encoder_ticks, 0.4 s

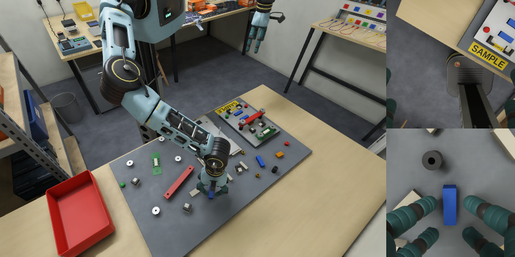R joints 60 56 -93 64 87 -57 -7, 480 -435 57, 0 0 -100, 96 29 0, 25, tips 19 -21 131, 19 20 131, -19 20 131, -19 -20 131. L joints 96 52 -97 113 -87 87 -29, 436 182 316, 0 0 -100, 0 -100 0, 112, tips 19 66 131, 19 -66 131, -19 -66 131, -19 66 131. Torso joints 867. Base. Camera 550 -733 716, -29 60 -75, 91 42 -1
2729,2686,986,2776,3034,1400,1965,25,19,-21,131,19,20,131,-19,20,131,-19,-20,131,3142,2639,949,3335,1055,3036,1718,112,19,66,131,19,-66,131,-19,-66,131,-19,66,131,867,0,0,2048

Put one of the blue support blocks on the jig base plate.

2695,2645,993,2708,3047,1427,1934,13,19,-14,131,19,13,131,-19,14,131,-19,-14,131,3142,2639,949,3336,1055,3036,1718,112,19,66,131,19,-66,131,-19,-66,131,-19,66,131,867,0,0,2048
